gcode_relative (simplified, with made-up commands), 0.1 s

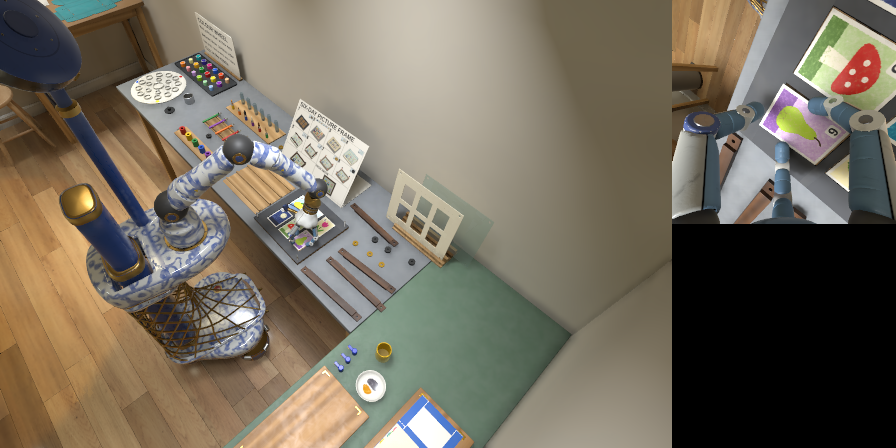R 425 -213 860, -41 -5 -91, 90 12 -42, 56, tips 0 -32 146, 34 17 146, -33 17 146. Base. Camera 48 -1035 2186, 33 49 -81, 83 -56 0

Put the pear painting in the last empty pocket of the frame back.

G91 G1 X0.0 Y0.0 Z0.0 A0.0 B0.0 C0.0 S40.9
M100 (thumb) 0.0 -3.2 0.1
M100 (index) 1.8 1.2 0.5
M100 (middle) -2.7 1.3 0.4
